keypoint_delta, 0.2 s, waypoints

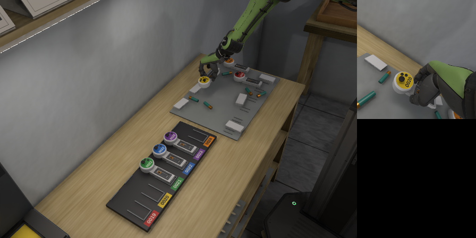R 94 832 1123, 2 100 0, -79 2 61, 29, tips 14 24 124, 24 67 126, 6 68 125, -10 41 58. Base. Camera 918, -4 70 72, 100 5 0

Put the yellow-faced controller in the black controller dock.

R490483507489500507512501488t503523493i498488496m499492497r500500500
